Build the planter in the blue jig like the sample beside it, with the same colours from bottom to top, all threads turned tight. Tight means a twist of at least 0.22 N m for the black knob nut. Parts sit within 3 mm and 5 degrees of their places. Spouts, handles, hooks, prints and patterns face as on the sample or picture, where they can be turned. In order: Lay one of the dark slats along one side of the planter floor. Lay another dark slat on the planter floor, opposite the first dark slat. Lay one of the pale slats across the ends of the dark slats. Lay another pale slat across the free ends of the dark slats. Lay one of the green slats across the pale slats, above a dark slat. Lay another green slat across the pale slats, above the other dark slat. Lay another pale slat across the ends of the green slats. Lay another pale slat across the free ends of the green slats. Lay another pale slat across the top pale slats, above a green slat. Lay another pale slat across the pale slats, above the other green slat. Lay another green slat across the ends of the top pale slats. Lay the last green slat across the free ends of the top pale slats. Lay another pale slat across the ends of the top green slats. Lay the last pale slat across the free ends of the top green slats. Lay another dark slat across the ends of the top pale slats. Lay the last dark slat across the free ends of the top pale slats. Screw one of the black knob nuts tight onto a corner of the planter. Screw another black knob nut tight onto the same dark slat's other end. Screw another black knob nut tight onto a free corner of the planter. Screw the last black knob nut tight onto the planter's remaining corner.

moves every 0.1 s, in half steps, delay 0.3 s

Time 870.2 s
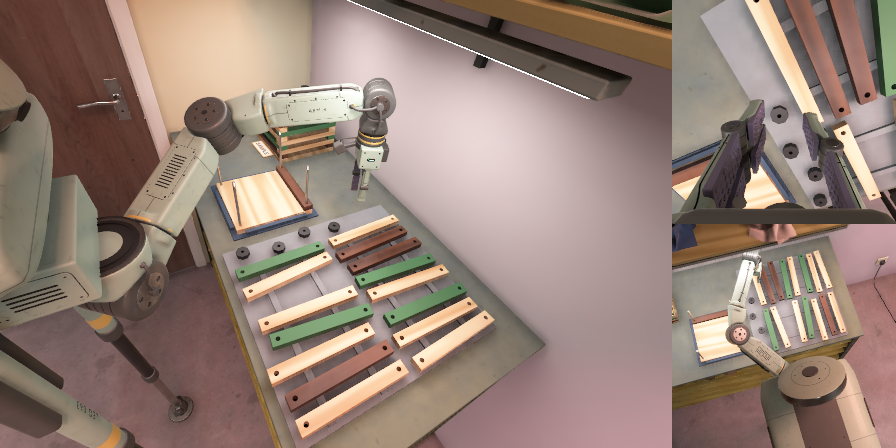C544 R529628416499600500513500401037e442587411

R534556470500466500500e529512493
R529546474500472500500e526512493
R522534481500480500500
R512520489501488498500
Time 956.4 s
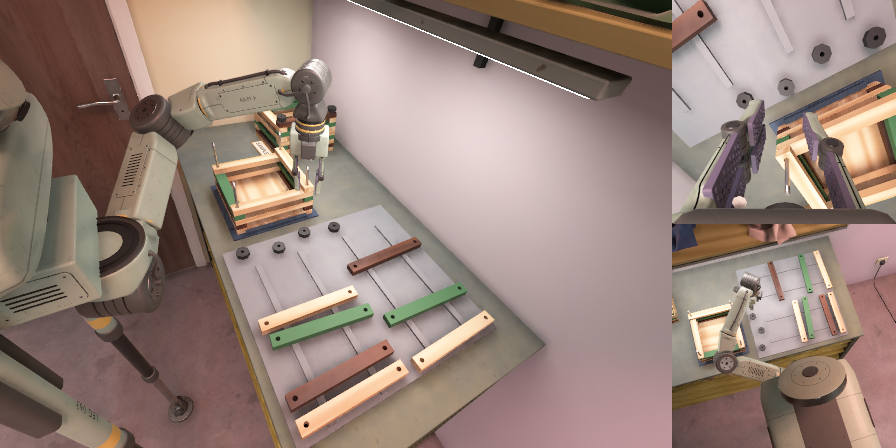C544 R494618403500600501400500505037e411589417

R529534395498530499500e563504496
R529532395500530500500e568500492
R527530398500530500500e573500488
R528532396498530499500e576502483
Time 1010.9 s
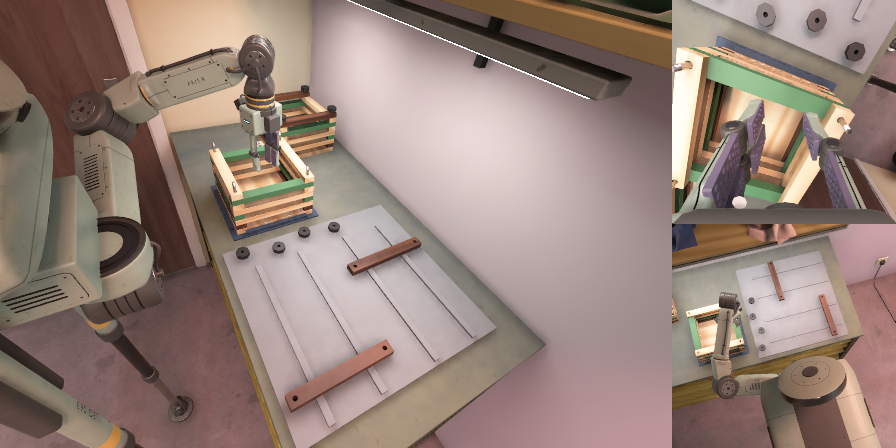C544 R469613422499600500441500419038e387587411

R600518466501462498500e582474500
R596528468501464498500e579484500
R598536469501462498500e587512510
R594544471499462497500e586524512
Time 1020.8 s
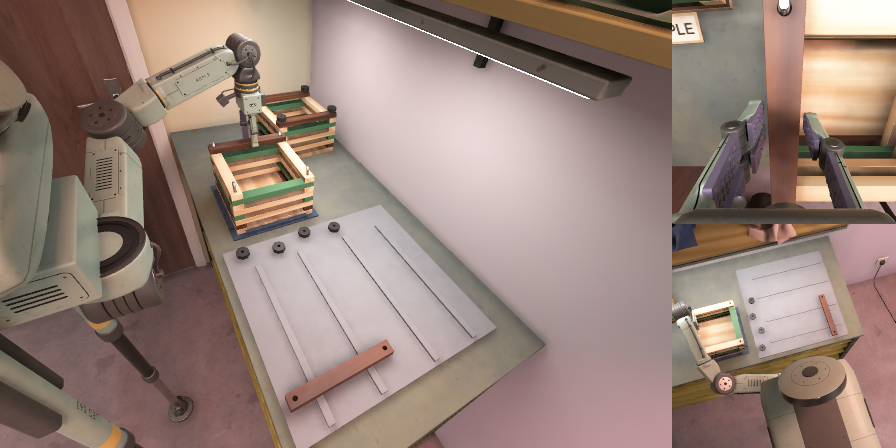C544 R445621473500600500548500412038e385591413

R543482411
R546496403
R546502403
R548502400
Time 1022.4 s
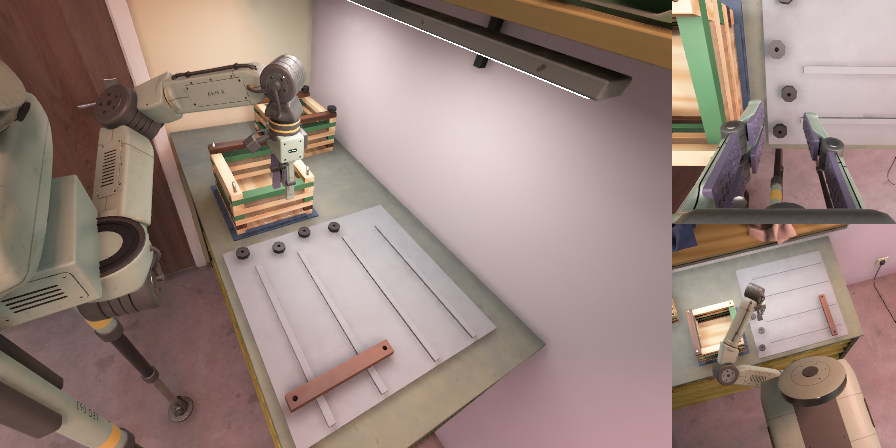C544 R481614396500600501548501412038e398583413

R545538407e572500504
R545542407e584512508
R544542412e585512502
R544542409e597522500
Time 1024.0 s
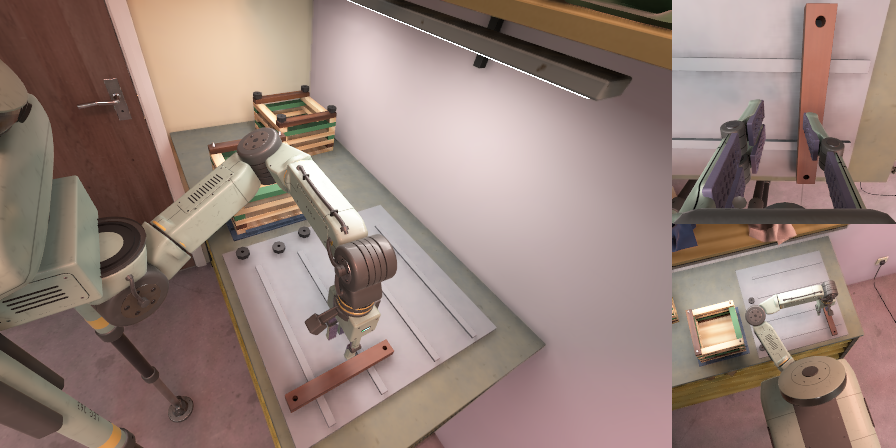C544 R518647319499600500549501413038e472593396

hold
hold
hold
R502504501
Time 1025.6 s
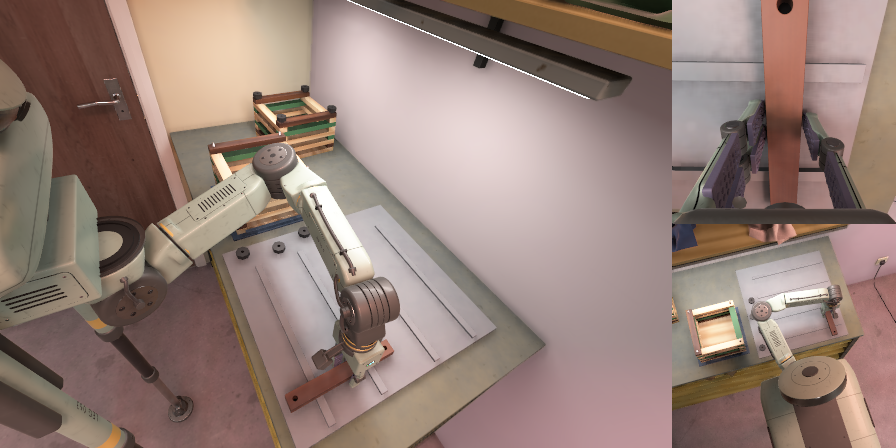C544 R520661314500600500549500413038e477599394

R500502500
hold
hold
hold
hold
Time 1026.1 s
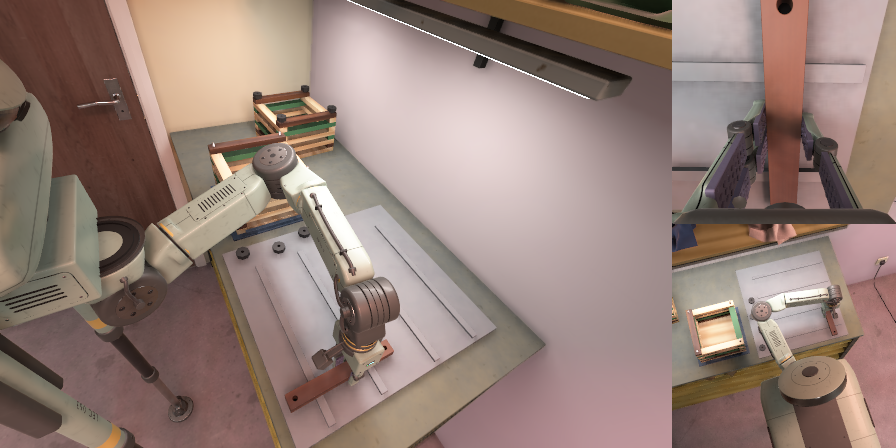C544 R520661315500600500549500413029e477599394

hold
hold
hold
R500490500
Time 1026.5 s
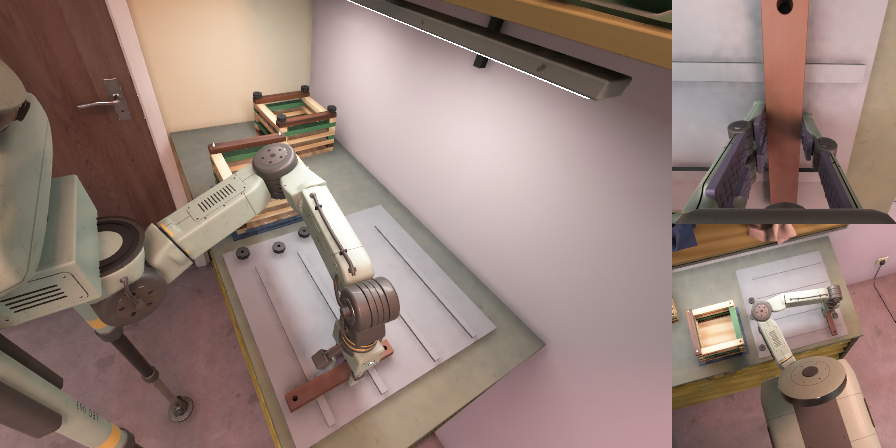C544 R520661315500600500549500413029e477599394

R500478500
R499456502
R495440511
R483438539
R472444568e440478544
R462452585e423484554
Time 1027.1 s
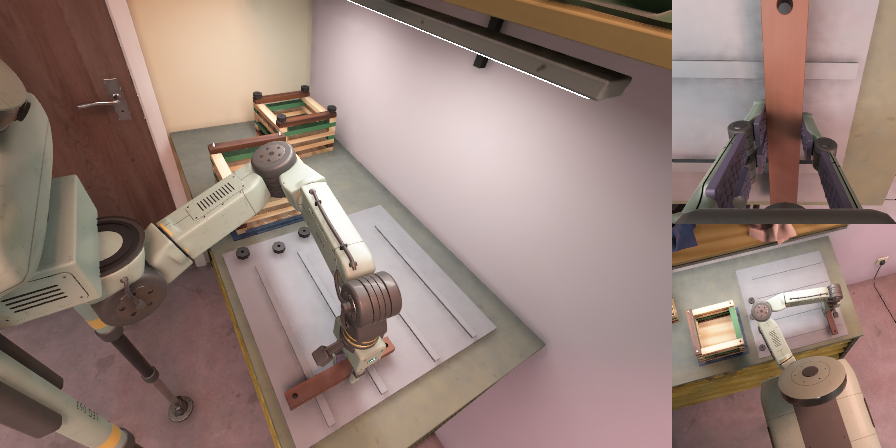C544 R520654315500600500549500413029e475596394

R457456594e417494555
R458460595e417502553
R459462598e416504547
R457462596
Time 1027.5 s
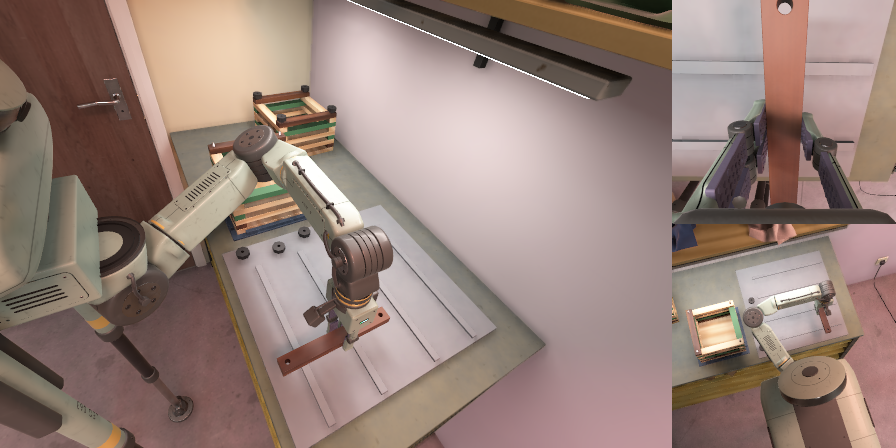C544 R514642330501600499549499413029e460593405

R458462595
R459460598e413504529
R458460599e401482518
R457460596e406480512
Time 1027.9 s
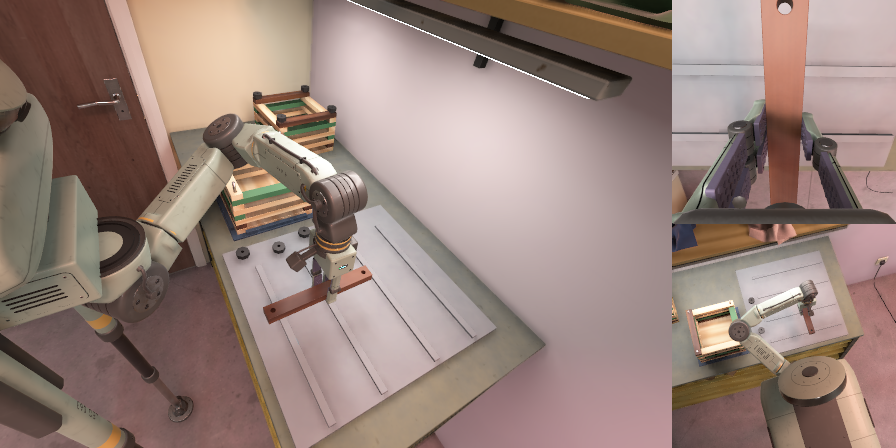C544 R504634350501600499549499413029e441595415

R457460594e408478504
R459462598e410478498
R459462598e425492498
R457464596e428490493
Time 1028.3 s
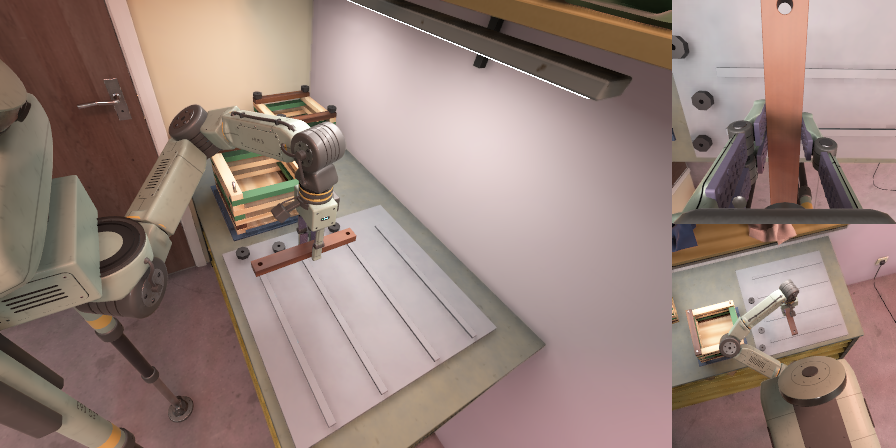C544 R495625371500600499549499413029e420592418

R456470598e428486488
R457478601e436492488
R457488601e439488483
R456498603e444496487
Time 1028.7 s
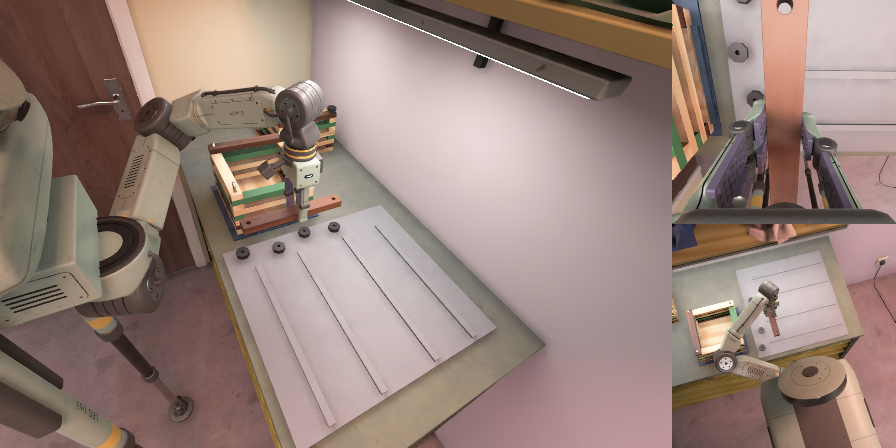C544 R486617392500600499549499413029e404589417

R456504598e455508492
R462508585502502501500e463496487
R472508568e471488486
R481504547e483494493
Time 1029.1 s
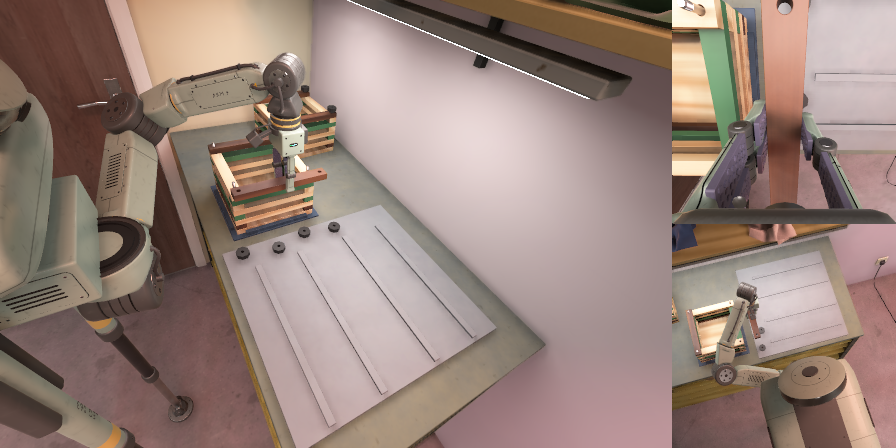C544 R476615414500600499549499413029e392589414

R488504528e491504499
R496504514
hold
hold
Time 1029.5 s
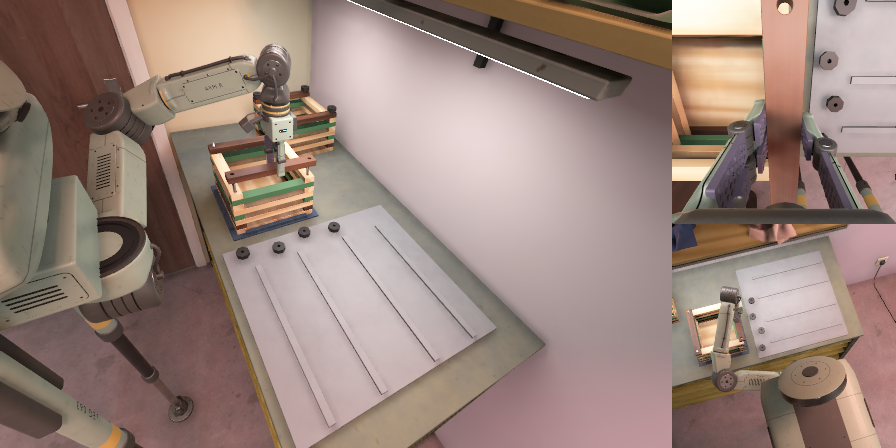C544 R471616427500600500548500412029e388588413

hold
hold
R501506498
R501514498
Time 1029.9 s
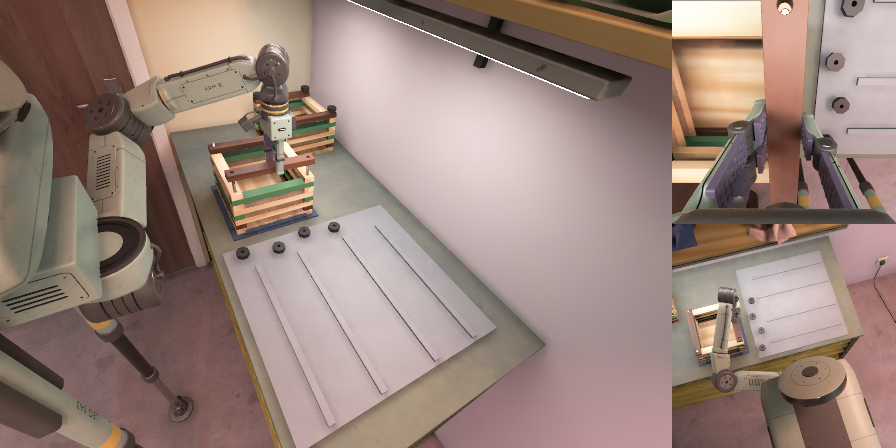C544 R470617428500600500548500412029e388589413

R500520500
R500522500
R500530500
R500536500
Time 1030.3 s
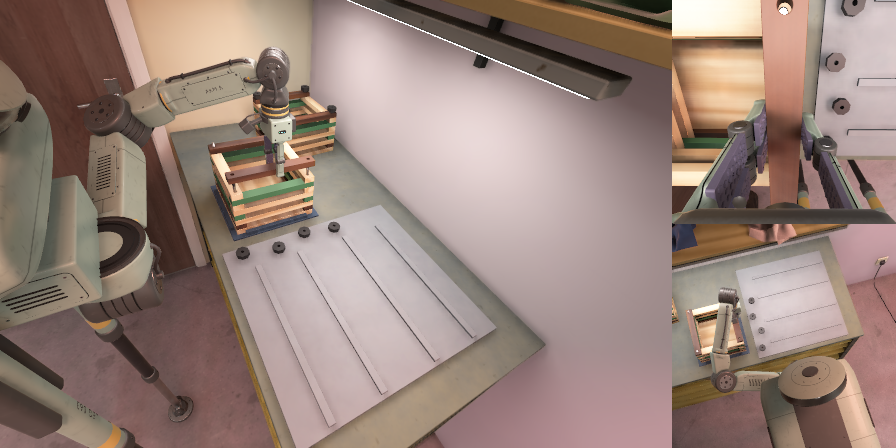C544 R471620428500600500548500412029e387590413

R500530500e492512502
R500520500e493504500
R500510500
hold
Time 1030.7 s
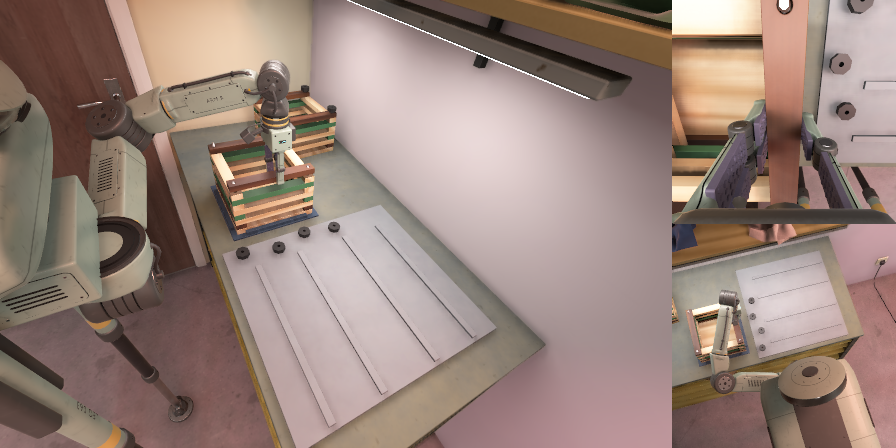C544 R471626428500600500548500412029e386593414

hold
R500502500500500500517
hold
hold
hold
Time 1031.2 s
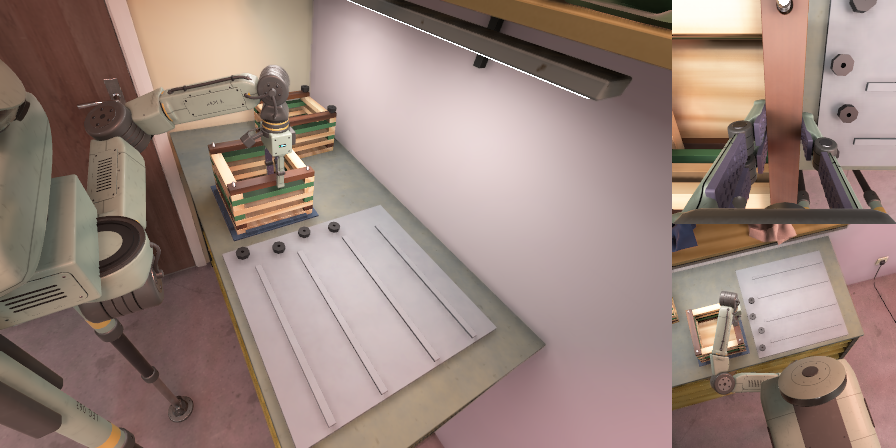C544 R471627428500600500548500412029e385594414

hold
hold
R500498500
R500490500
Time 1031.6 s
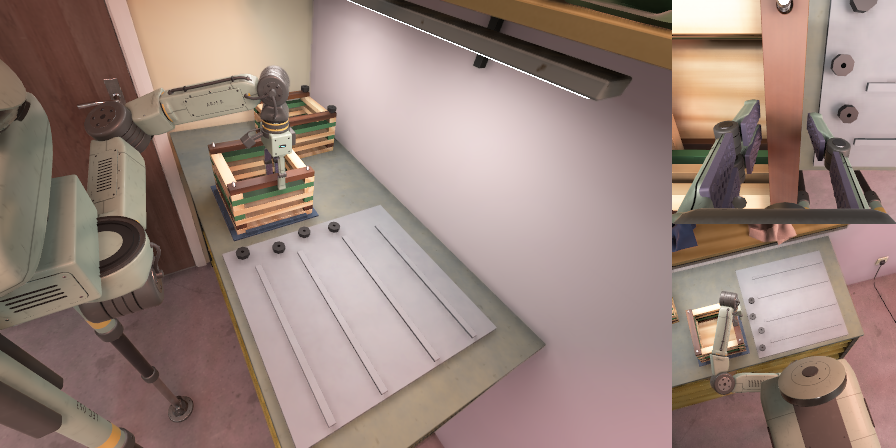C544 R471628428500600500548500412046e385594414

R500480500
R500462500
R504448498500496500500
R520444484500482500500
R540454469500464500500
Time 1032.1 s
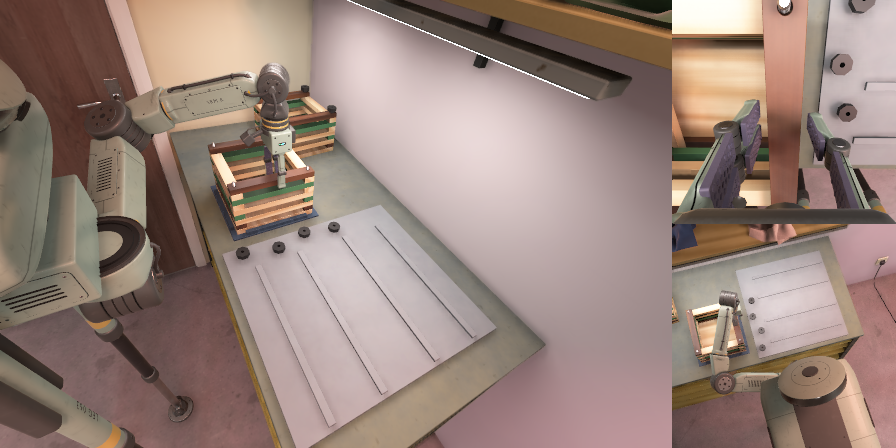C544 R471624428500600500548500412046e386592414

R561474452500444500500e554466498
R575496442500430500500e560472499
R573522445500420500500e558492507
R556544456500416500500e541506511
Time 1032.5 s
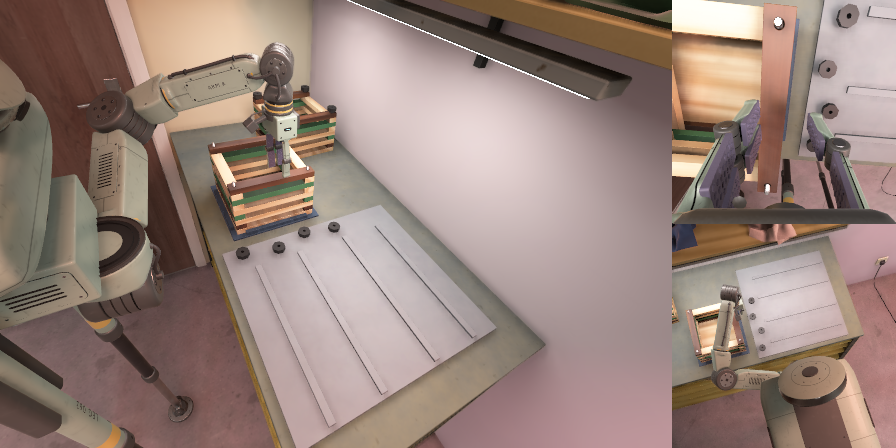C544 R476614423500600500564500423046e394584413

R534572475498418499500e514510507
R515590488499420497500e497526512
R502598497501424498500e489544519
R500598500500428500500
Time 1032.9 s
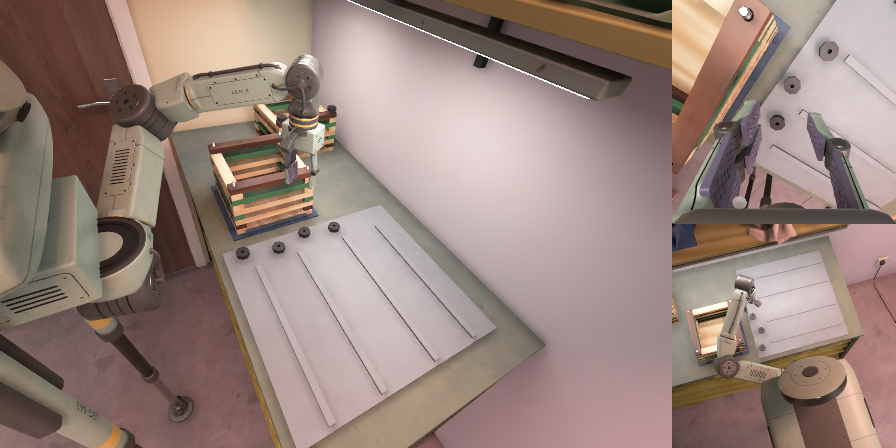C544 R490620413499600500596501472046e403584414

R500582500498440499500
R500566500501452498500
R499544502501468498500
R499528502500480500500e498518506
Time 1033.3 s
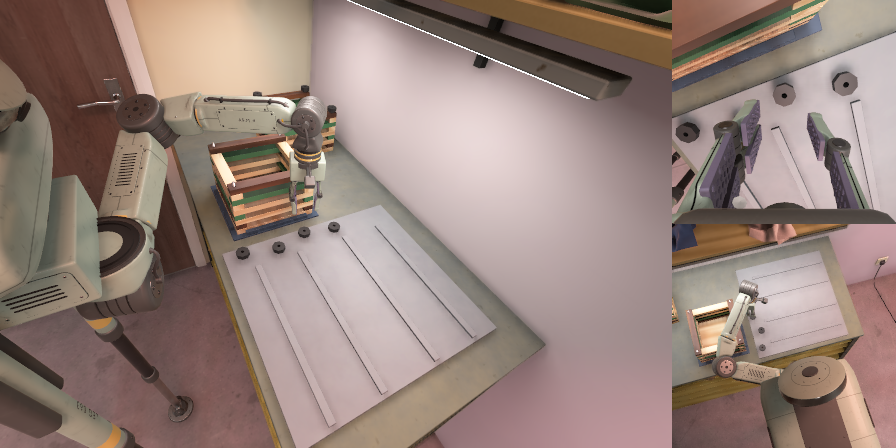C544 R491641412499600500597501526046e402591417

R498512499500490500500e498516506
hold
R500498500
hold
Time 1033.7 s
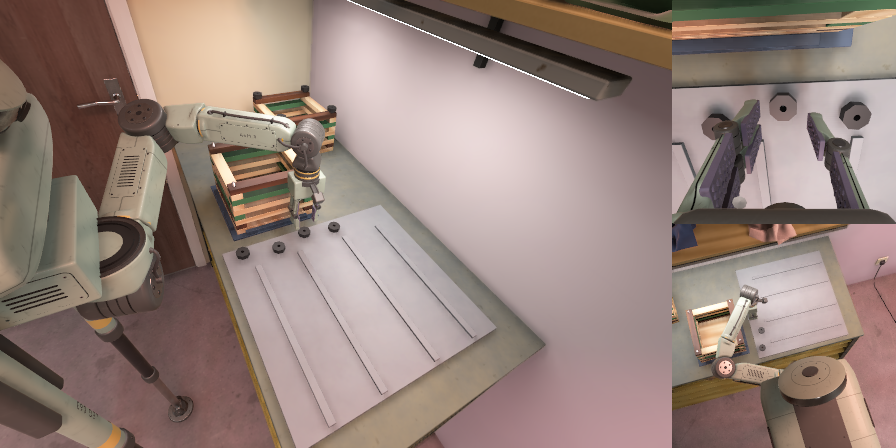C544 R491650412500600500589500546046e401594418

R500502500
R500506500
R500512500
R500524500500502500500
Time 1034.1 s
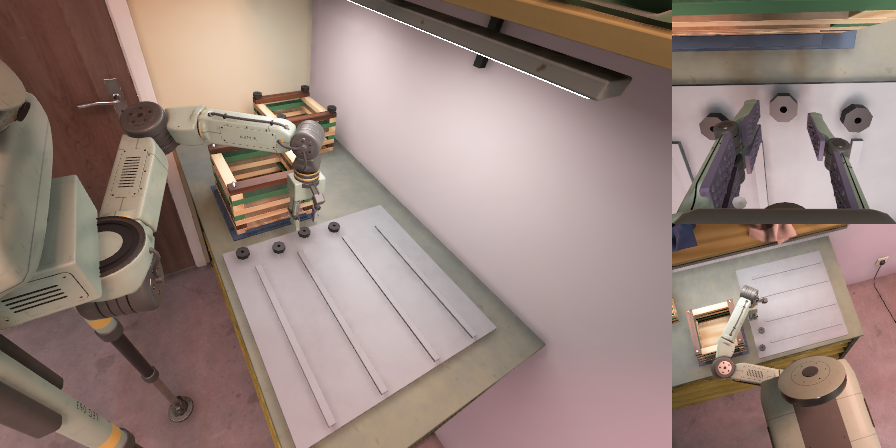C544 R491650412500600500589500546046e401594418

R500534500
R499538502
R500538500
R500528500
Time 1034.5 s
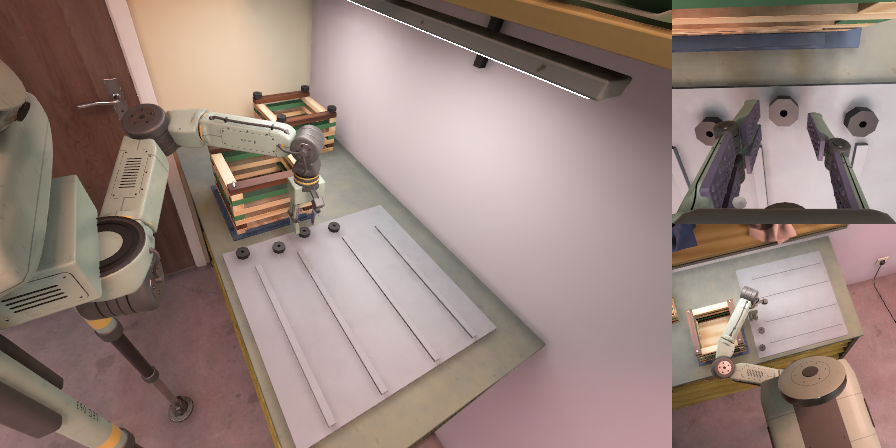C544 R491654412500600500589500546046e401596419

R498518499
hold
hold
R502500501500502500477
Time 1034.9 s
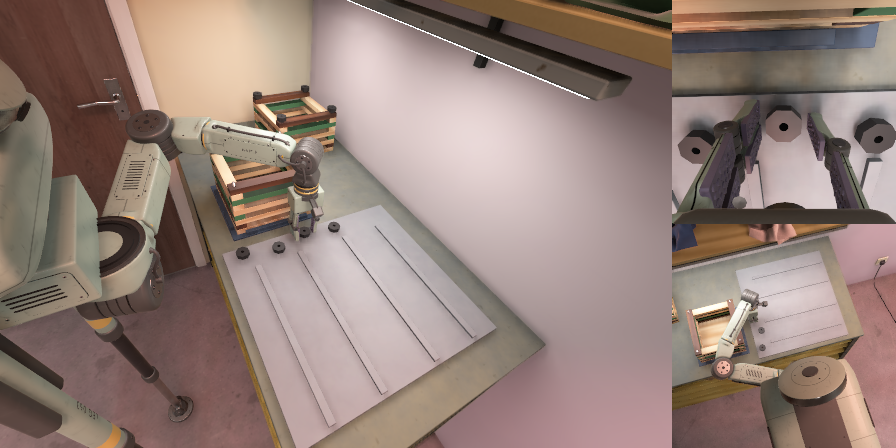C544 R491661412500600500589500545046e401600420

hold
R500502500
hold
hold
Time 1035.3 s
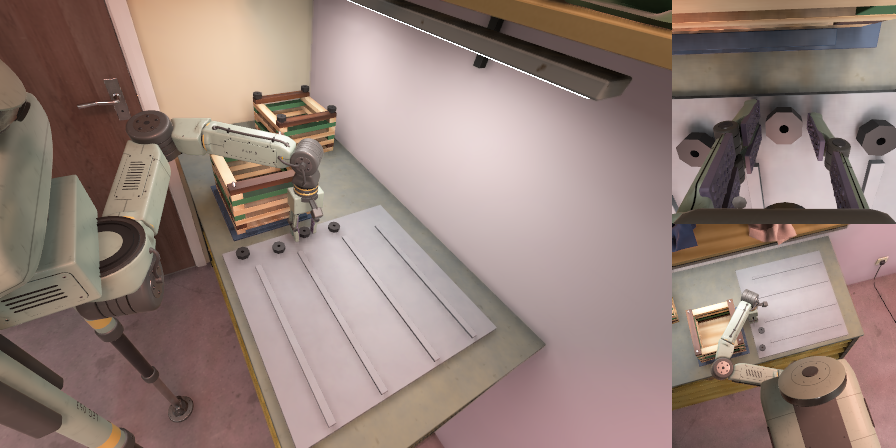C544 R491661412500600500589500545043e401600420

hold
hold
hold
hold
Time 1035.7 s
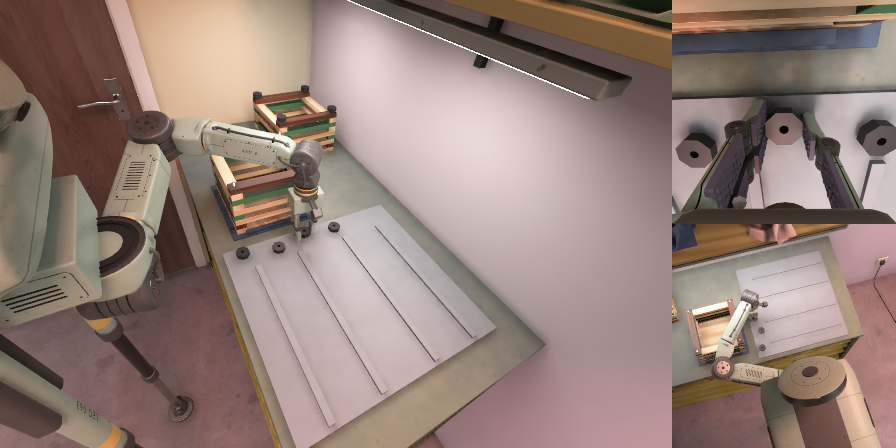C544 R491661412500600500589500545032e401600420

hold
R500492500e499490497
R500480500500498500500e499484494
R500462500500496500500e497480493
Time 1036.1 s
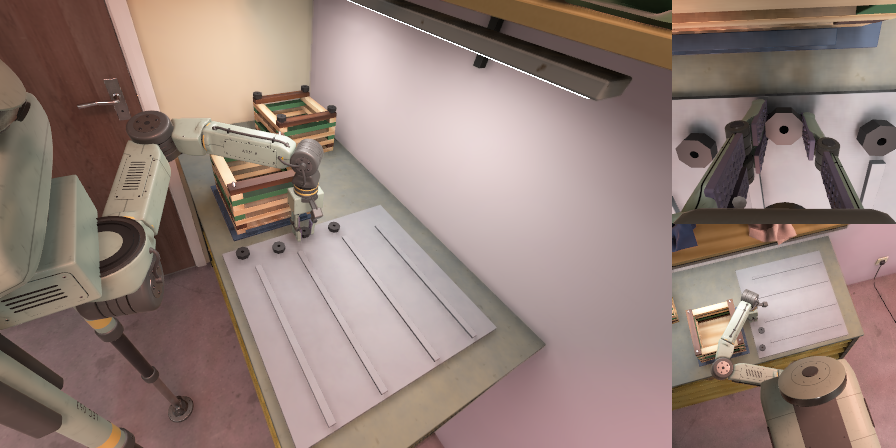C544 R491661412500600500589500545032e401600420

R499444502500494500500e498476492
R498426506500486500500e501464488
R498412506500478500500e499454483
R498400506500474500500e505454482
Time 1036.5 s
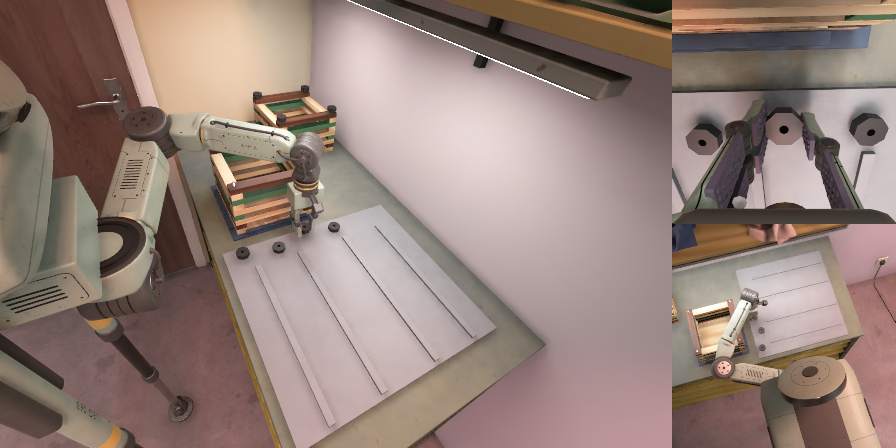C544 R491653412500600501588500547032e401596419

R500398507499474502500e513478492
R499396512499474502500e516476491
R496402517500472500500
R489422541500468500500
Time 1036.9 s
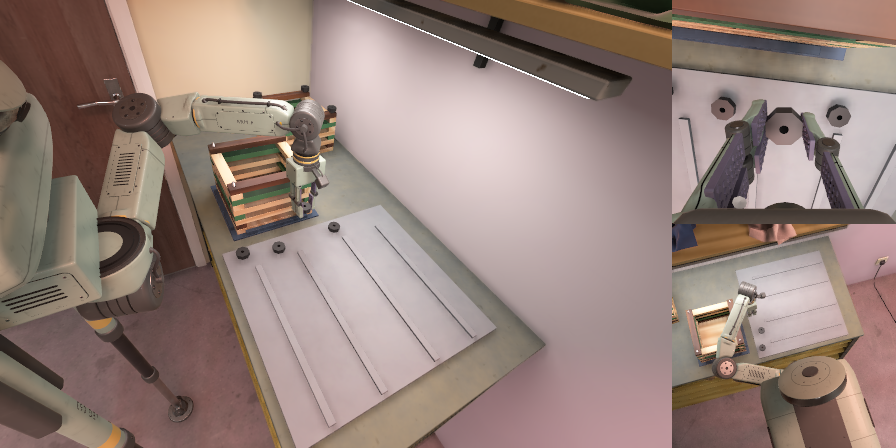C544 R491633413500600500578500562032e401588416

R483444568500466500500
R480474588500468500500
R479496592502474501500e498498499
R481506579502478501500
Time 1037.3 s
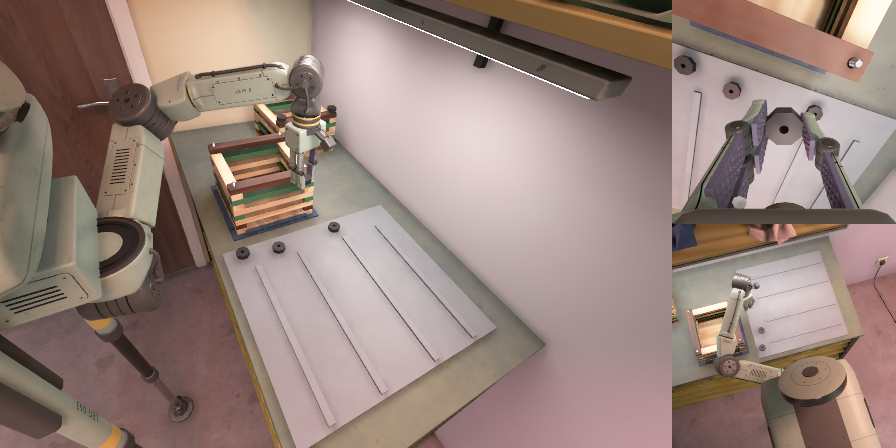C544 R488615422500600499562500578032e403582413

R484506567502482501500
R490506544502490501500
R495504526502494501500
R498502511
